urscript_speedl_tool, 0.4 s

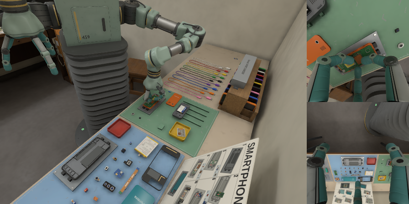R -352 270 485, 0 100 0, 89 0 45, 142, tips 0 -82 147, 71 41 147, -71 41 147. L 27 551 658, 0 100 0, -57 0 -82, 20, tips 0 17 133, 16 -9 133, -16 -9 132. Base. Camera 584, 4 65 76, 100 -6 0

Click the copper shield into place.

speedl(in_tool([0.000, 0.000, 0.000, 0.00, 0.00, 0.00]), a=5) # right
rq_move(0) # right
set_thumb([0.000, 0.000, 0.000]) # right
set_index([0.000, 0.000, 0.000]) # right
set_middle([0.000, 0.000, 0.000]) # right
speedl(in_tool([0.000, -0.002, -0.033, 0.00, 0.00, 0.00]), a=5) # left
rq_move(242) # left
set_thumb([0.000, -0.013, 0.000]) # left
set_index([-0.013, 0.009, 0.000]) # left
set_middle([0.013, 0.007, 0.000]) # left
set_base([0.000, 0.000, 0.000])
